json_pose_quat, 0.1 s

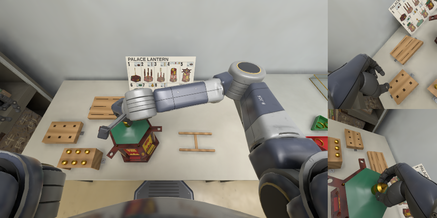R 342 150 288, 0 0 -100, 67 74 0, 20, tips 15 29 124, 24 64 125, 6 64 125, -10 42 56, -22 41 51. L 344 561 334, 0 1 -100, -96 26 0, 11, tips 15 -28 125, 15 -66 126, 6 -43 74, -10 -40 66, -21 -39 60. Base. Head 0 57. Camera 103 2 748, 54 0 -84, 0 -100 0
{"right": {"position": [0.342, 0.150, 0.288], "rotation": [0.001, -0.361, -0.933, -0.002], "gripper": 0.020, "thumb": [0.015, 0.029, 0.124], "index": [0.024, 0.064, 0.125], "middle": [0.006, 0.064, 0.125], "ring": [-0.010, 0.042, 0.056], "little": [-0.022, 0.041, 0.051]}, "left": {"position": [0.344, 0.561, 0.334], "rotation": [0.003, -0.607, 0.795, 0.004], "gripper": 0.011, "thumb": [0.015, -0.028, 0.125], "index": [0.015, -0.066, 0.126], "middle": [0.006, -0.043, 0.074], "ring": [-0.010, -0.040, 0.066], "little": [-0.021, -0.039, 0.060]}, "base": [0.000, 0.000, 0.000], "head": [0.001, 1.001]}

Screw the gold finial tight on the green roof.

{"right": {"position": [0.342, 0.152, 0.289], "rotation": [0.001, -0.487, -0.873, -0.001], "gripper": 0.005, "thumb": [0.017, 0.045, 0.119], "index": [0.023, 0.057, 0.123], "middle": [0.006, 0.058, 0.122], "little": [-0.021, 0.041, 0.051]}, "left": {"position": [0.344, 0.562, 0.333], "rotation": [0.003, -0.607, 0.795, 0.003], "little": [-0.021, -0.039, 0.059]}, "head": [0.003, 0.998]}
